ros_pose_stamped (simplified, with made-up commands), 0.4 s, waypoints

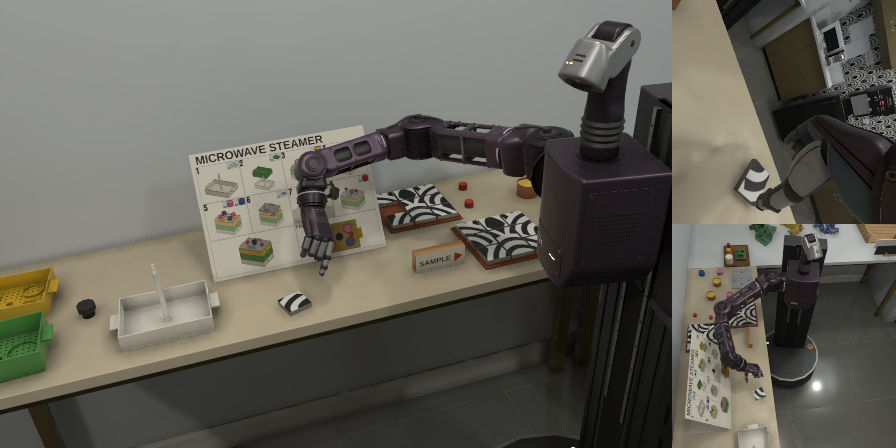R 549 -203 92, 38 18 -90, -45 89 -1, 48, tips 13 -2 104, 13 81 106, 6 37 62, -8 34 55, -18 33 50. Base. Camera 502 951 853, -1 -86 -50, -100 6 -8
pose: {position: {x: 0.5493, y: -0.2029, z: 0.0917}, orientation: {x: -0.229, y: 0.949, z: 0.045, w: 0.213}}
gripper: {position: 0.0481}
thumb: {thumb_x: 0.0125, thumb_y: -0.0020, thumb_z: 0.1045}
index: {index_x: 0.0127, index_y: 0.0807, index_z: 0.1058}
middle: {middle_x: 0.0055, middle_y: 0.0368, middle_z: 0.0622}
ring: {ring_x: -0.0083, ring_y: 0.0342, ring_z: 0.0552}
little: {little_x: -0.0181, little_y: 0.0332, little_z: 0.0496}
base: {forward: 0.0000, left: 0.0000, turn_left: 0.000}

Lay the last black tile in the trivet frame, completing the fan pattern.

pose: {position: {x: 0.6036, y: -0.1761, z: 0.0577}, orientation: {x: -0.243, y: 0.944, z: 0.054, w: 0.216}}
gripper: {position: 0.0480}
thumb: {thumb_x: 0.0125, thumb_y: -0.0019, thumb_z: 0.1045}
index: {index_x: 0.0126, index_y: 0.0815, index_z: 0.1054}
middle: {middle_x: 0.0055, middle_y: 0.0371, middle_z: 0.0618}
little: {little_x: -0.0175, little_y: 0.0332, little_z: 0.0489}
